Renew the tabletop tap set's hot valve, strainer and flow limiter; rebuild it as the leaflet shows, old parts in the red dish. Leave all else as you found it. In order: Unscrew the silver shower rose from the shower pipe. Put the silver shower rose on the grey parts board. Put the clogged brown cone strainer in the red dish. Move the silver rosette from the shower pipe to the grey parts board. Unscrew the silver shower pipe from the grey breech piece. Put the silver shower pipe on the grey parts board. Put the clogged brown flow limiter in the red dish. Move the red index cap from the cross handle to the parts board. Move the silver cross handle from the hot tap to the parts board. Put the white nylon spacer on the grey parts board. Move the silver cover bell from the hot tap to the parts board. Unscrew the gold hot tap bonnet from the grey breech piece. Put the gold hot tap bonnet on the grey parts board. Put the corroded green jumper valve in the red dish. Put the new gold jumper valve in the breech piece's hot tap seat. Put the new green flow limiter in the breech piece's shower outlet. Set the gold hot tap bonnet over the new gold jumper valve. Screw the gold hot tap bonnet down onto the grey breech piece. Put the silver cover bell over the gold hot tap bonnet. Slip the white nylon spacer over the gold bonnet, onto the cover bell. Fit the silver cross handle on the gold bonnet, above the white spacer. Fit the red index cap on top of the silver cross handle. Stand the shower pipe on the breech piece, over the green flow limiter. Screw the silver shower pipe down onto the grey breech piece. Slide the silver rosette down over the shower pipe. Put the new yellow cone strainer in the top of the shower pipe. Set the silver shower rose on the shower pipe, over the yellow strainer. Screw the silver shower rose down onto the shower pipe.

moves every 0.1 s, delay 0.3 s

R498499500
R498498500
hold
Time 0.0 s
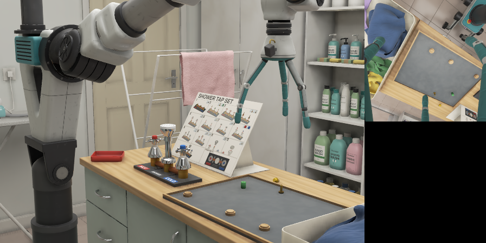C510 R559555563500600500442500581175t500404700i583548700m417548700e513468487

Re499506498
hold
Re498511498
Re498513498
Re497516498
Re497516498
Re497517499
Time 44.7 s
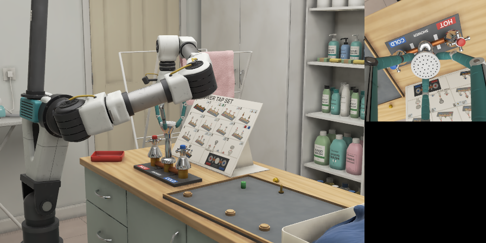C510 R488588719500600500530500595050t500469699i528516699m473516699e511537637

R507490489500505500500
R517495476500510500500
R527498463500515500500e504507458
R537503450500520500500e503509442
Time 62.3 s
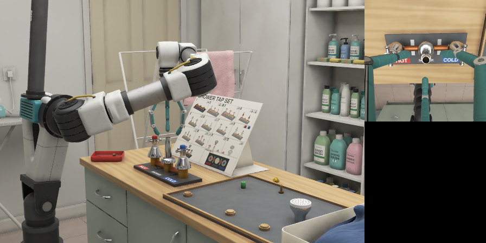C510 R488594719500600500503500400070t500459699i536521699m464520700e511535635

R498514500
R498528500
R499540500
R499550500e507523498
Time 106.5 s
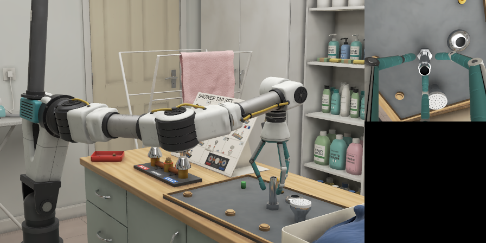C510 R569615620500600501595500470048t500470699i526515700m473516700e496561569

R479474523499508500500t500505500i496498500
R470486535500511500500t500505500i496498500m504498500
R459493547500515500500t500504499i494497499m505497499
R452496556500517500500t500518494i476486491m524486491
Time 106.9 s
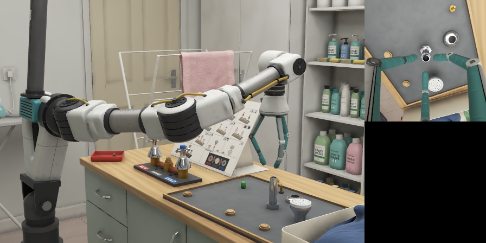C510 R567597622500600500595500468037t500475699i521512699m478513699e498555573

R448498561500519501500t500502499i497498499m503498499
R446499563500520501500t500495502i507504502m495503502
R446499563500521501500
R445499563500521501500m495503502
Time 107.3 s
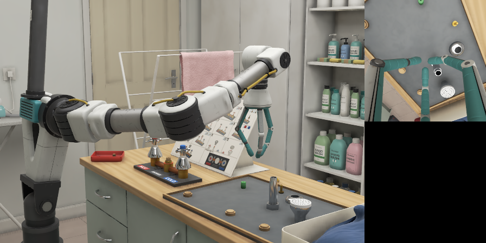C510 R556595636501600500588499453004t500489696i505503695m493504695e499555574

R445499563501520501500i501501501
R445499563501520501500
R446499562501520500500
R446499563501521500500
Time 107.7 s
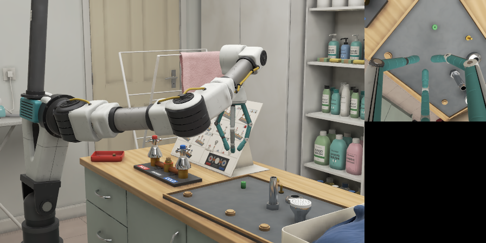C510 R542595653501600499578499437028t500479699i518510699m483510699e503554580

R446499563500521500500
R445499563500521501500
R446499563500520501500
R446500563501520501500
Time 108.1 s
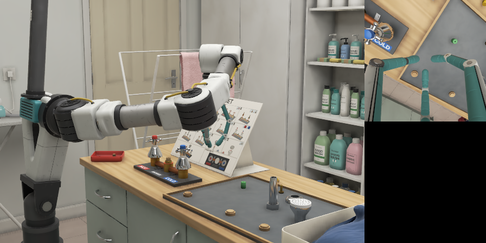C510 R525595673501600500563499422028t500479699i518510700m482510699e508552592

R446504563501520500500
R446509562501521500500e502477554
R449517558500519500500e499480552
R455522551500517500500e498486547
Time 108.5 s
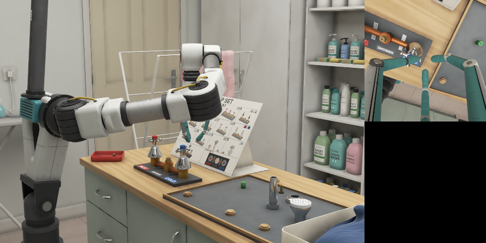C510 R507595696500600499542499409028t500479699i518510700m482510699e513549610

R465526539501513500500e499498537
R476527528501510500500e501508525
R485523515e501508512
R491520507
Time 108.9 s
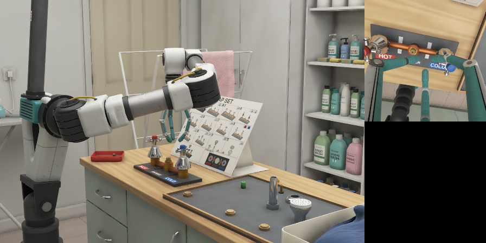C510 R494600712500600499525499403028t500479699i518510700m482510699e513543628

R496513502
hold
hold
hold
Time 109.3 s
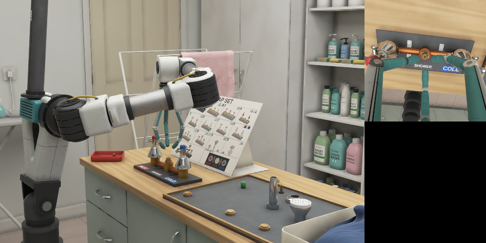C510 R488608719500600500516500401028t500479699i518510700m482510699e513545635

hold
R499506501
R499513501
R499522500
R498526500t500502500i498498500m502499500
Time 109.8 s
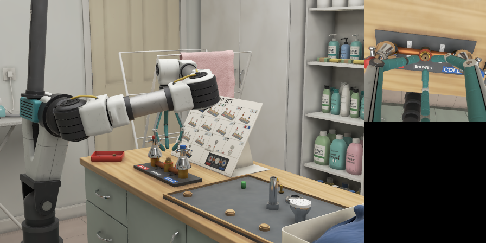C510 R488610719500600500516500401028t500479699i518510700m482510699e514546635

R498523500t500504500i496497500m504498500
R498516500t500504500i496497500
Rt500504500i495498500m504498500
Rt500504500i495498500m504498500
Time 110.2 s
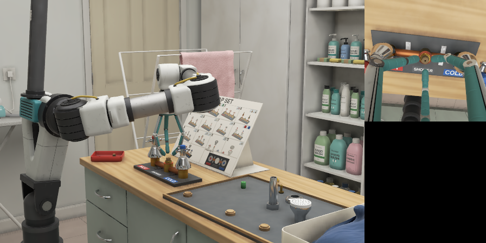C510 R488615719500600500516500401027t500480699i517510700m483510699e514548635

Rt500504500i495498500m504498500
Rt500504500i495497500m504497500
Rt500503499i496497498m504497498
Rt500506497i491494495m509494496
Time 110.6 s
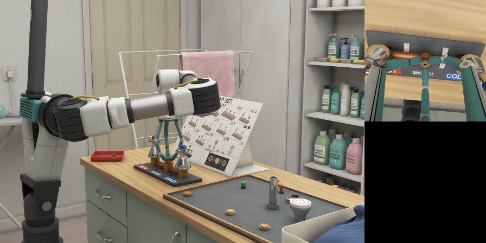C510 R488619719500600500516500401015t500485699i511507700m488507699e515550635

Rt500509496i487492494m512493494
Ri488493495m511493496
hold
R498497501
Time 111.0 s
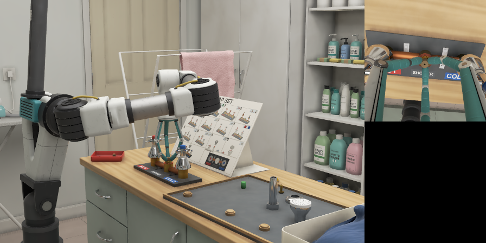C510 R488619719500600500516500401012t500487699i510506699m489506699e515551635

R498494501m511493496
R498485501
R498476501
R494465504
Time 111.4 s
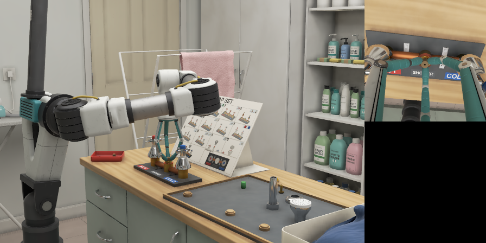C510 R488619719500600500516500401012t500487698i510506699m490507699e515550635

R487458509
R475454519500499500500
R463453529e488473536
R450460539e484473549
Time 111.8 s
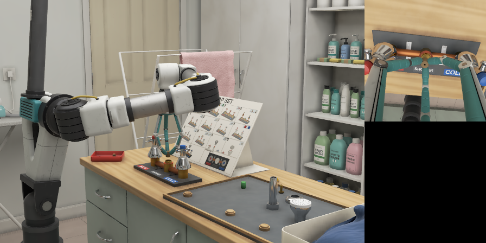C510 R487612720500600500516500401011t500487698i509506699m490507699e514548635

R441469545499499500500e479475558
R436487549499498500500
R434503551t500508498i489492496
R434516551
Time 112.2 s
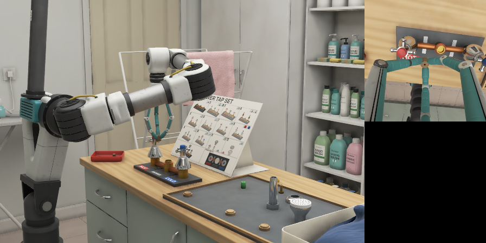C510 R476598729500600500517500401011t500487698i509506699m490507699e511540646

R434524551501499500500
R433528551501499500500
R433530551501498500500
R433531551
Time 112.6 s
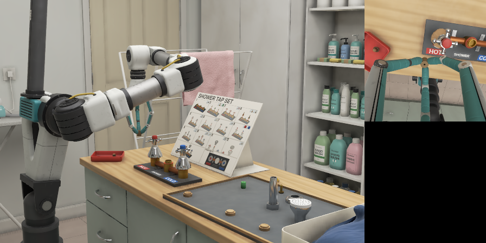C510 R457599745500600499518499402011t500487699i509506699m490506699e502536667

R434531551501498500500
R438531547
R445531542
R458527532
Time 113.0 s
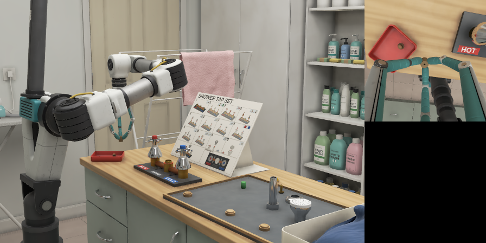C510 R436608761500600499520499402011t500487699i509506699m490506699e490539688

R470523523501499501500
R483515512
R491508506
R496502502501500500500
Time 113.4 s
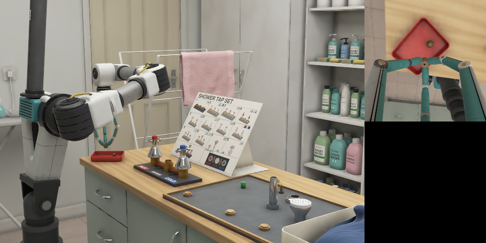C510 R421617773500600499521499402011t500487699i509506699m490506699e476544703

hold
R499499499501500500500
hold
hold
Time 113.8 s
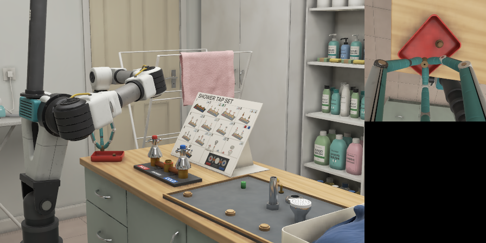C510 R417621776500600499522499402011t500487699i509506699m490506699e472547706

R499505499
R498512499i490492495m510492495
R499520499
R499524499
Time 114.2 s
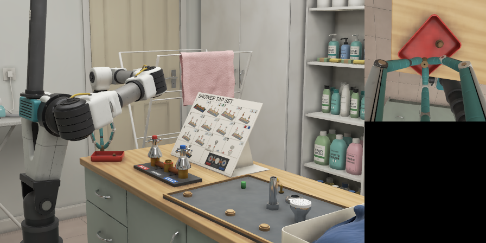C510 R417621776500600500522500402011t500487699i509506699m490506699e472547706

R499521499
R499515499t500507498i493495497m507495497
Rt500502499i497498499m503498499
Rt500499500i501500500m499500500
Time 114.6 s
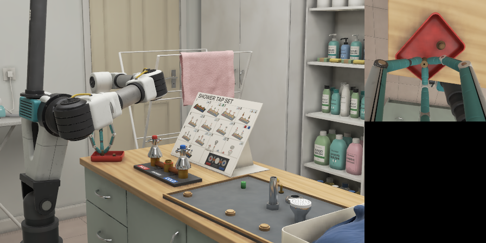C510 R417627776500600500522500402011t500486699i509505699m490505699e473549706

Rt500499500i501501500m499501500
R499500500t500498500i502501500m499501500
Rt500498500i502501500m498501500
Rt500497500i502501500m498501500
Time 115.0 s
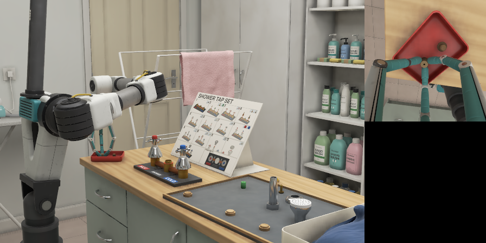C510 R417630776500600500522500402014t500485699i511506699m488506699e473551707

Rt500499500i503502500m497501500
Ri503502500m498501500
Rm498501500
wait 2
R500499499m500501500
Rt500499500
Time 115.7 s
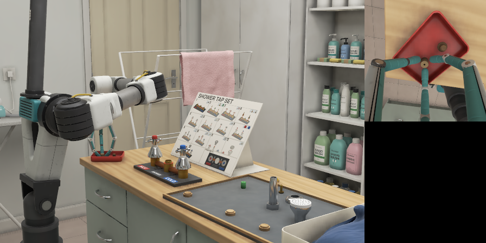C510 R417630776500600500522500402023t500482699i516509699m484508699e473551707

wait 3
R499496499
R499491499
R499483499
R500475499t500497500i503502500m497502500
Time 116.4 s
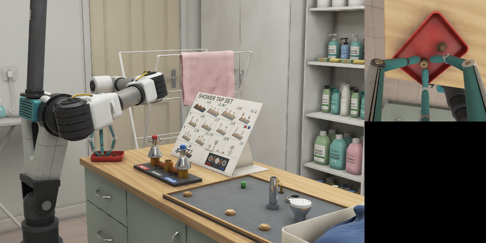C510 R417630776500600500522500402024t500481699i516509699m484509699e473551707

R504470496t500496500i504503500m496502500
R512468492500499499500
R526467483
R540466475500498500500e533482469
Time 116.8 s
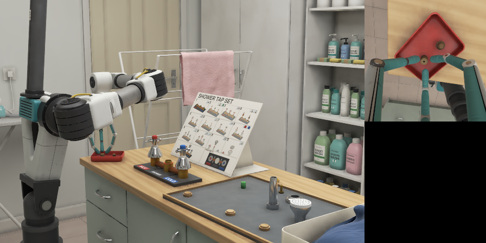C510 R417625776500600500522500402028t500479699i517510699m483510699e473549706

R555466466500498500500e543483458
R564466460500497500500e547484450
R569466456499497500500e547485444
R571466454499497500500
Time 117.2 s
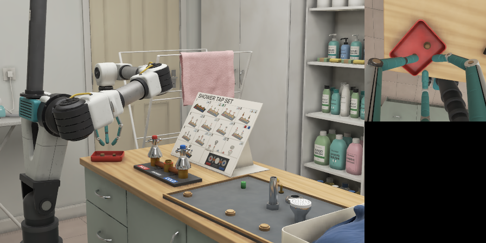C510 R426615771500600501523501403033t500477699i520512699m480511699e478544701

R572467454499497500500
R572467454499497500500
R566471457
R559476462499498500500
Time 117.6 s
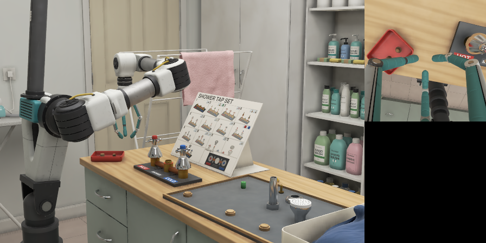C510 R447605757500600501526501403033t500477699i520512699m480511699e493539684

R545483471499498499500
R531488481
R517493489
hold
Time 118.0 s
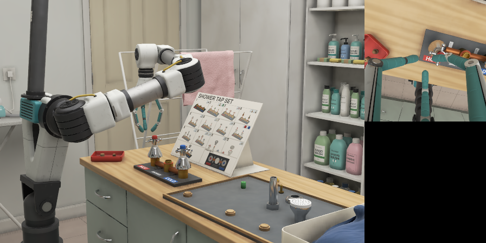C510 R468596744499600501529501404033t500477699i520512699m480511699e504537665

hold
hold
hold
R498506500
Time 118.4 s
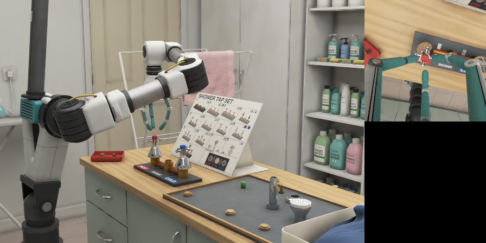C510 R475594740500600500530500405033t500477699i520512699m480511699e506537659

R497513500
R497522499
R498526500t500502500i498498500m502499500
R498523500t500505500i496497500m504498500
R498517500
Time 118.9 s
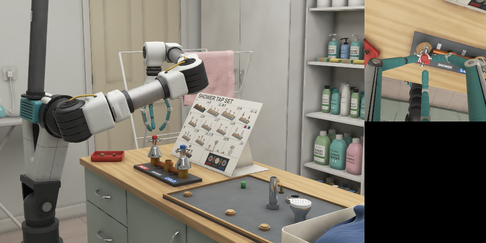C510 R475596740500600500530500404033t500477699i520512699m480511699e506537659

Rt500505500i496498500m504498500
Rt500505500i496498500m503498500
Ri496498500m503498500
Rt500499500i496498500m503497500
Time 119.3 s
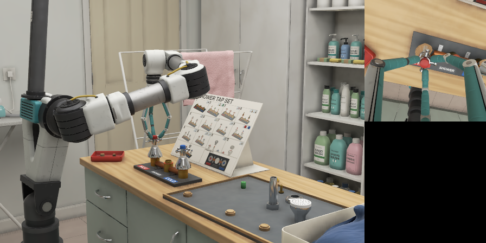C510 R474603740500600500530500404025t500482699i516509699m484510699e508541658

Rt500499500i496498500m503497500
Rt500506498i494496497m505496498
Rt500513496i488493495m511493496
Rt500518494i482490492m517489493
Rt500519493i478487490m521487491
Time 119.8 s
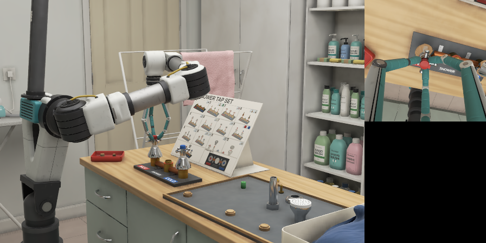C510 R474604740500600500529500404018t500483700i512507700m487508699e508541658

R498501500500499500500t500528488i467480482m532480483
R499501500t500530487i465478480m534479481
R499500500t500530487i467477481m534478481
hold
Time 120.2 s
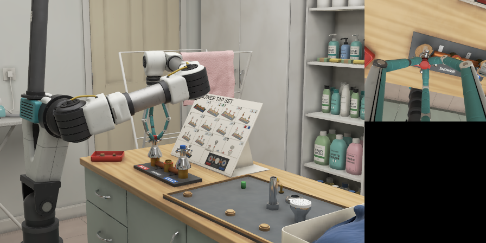C510 R474604740500600500529500404014t500486699i510507699m489508699e508541658

R499499500
R499498500
R499496500i468476481
R498495500t500523491i477480487m526483487
R498494500
R498493500t500526490i474478485m529481485
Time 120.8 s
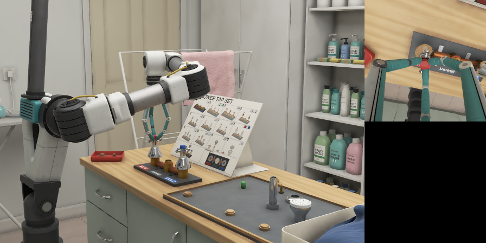C510 R475604740500600500530500405013t500486698i509507698m489507698e508542658

R498495500t500522492i479481488m523484488
R499495500m523483489
R499496500m522483489
R499496500t500517494i483486491m516487492
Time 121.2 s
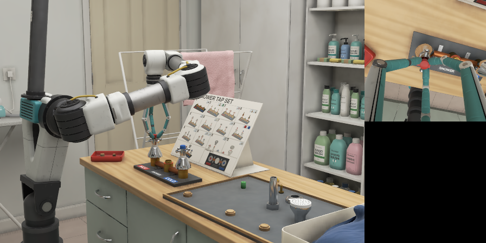C510 R474602740500600500530500405013t500486698i509507698m490508698e508541658

R499496500t500506498i494495498m505496498
R498496500t500501500i499500500m501500500
R498495500t500501500m501500500
hold
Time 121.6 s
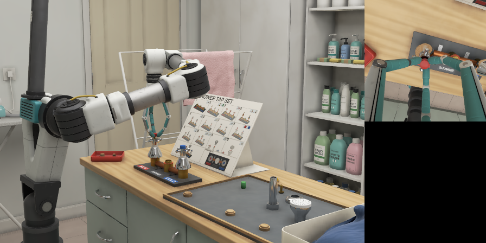C510 R475601740500600500530500405013t500486699i510506699m490508698e508540658

hold
Rm502498499
Rt500503499i497498499
hold
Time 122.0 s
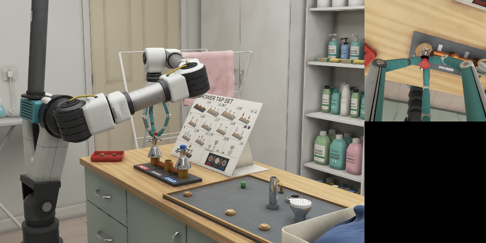C510 R474600740500600500530500405017t500484699i512507699m489509699e507540658

Rt500504499i496497499m503498499
Rm503497499
Rt500504499i495497499
Ri495496498m504497499
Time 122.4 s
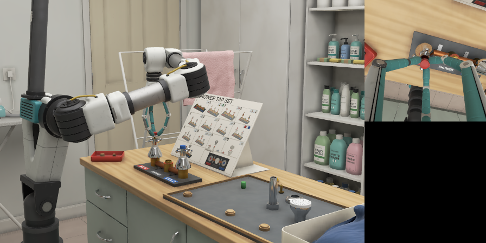C510 R474600740500600500530500405017t500484699i512507699m489509699e507540658

Rt500505499i495496498
R498499501m504496498
Ri494496497m505496498
Rt500506498
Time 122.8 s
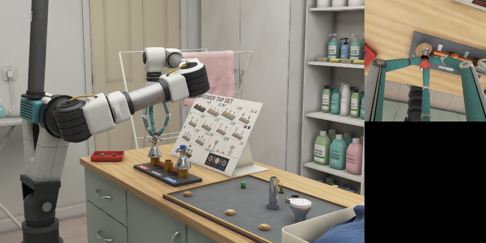C510 R474600740500600500530500405016t500484699i511507699m489509699e507540658

Ri494495497
hold
Rt500507498i493495498m506496498
hold
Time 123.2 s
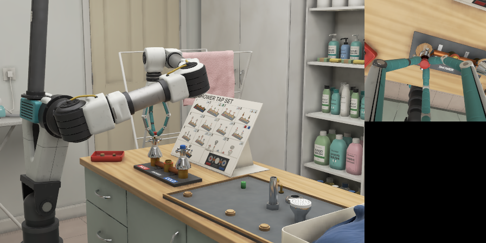C510 R474600740500600500530500405016t500485699i511507699m489509699e507540658

R498496500m506495497
R498492500t500507497i492494497
R500488497m507495497
R504485492t500508497
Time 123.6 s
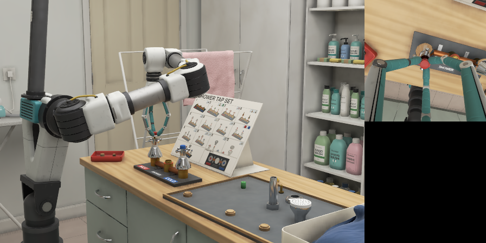C510 R474600740500600500530500405015t500485699i511507699m489509699e507540658

R512484482t500502499i495496498m501496499e505492477
R522484469t500504499i493495497m504494498e509494463
R532487455t500507498i488493496m509492497e513499448
R541492443500501500500t500510497i487492495m512493496
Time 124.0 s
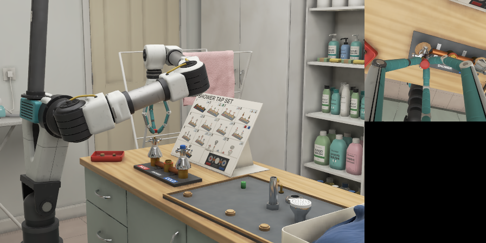C510 R475597739500600500530500405015t500485698i511507699m490509698e507539658

R546496435499501500500t500511497i489492496
R549498432
R549501430
R549506430
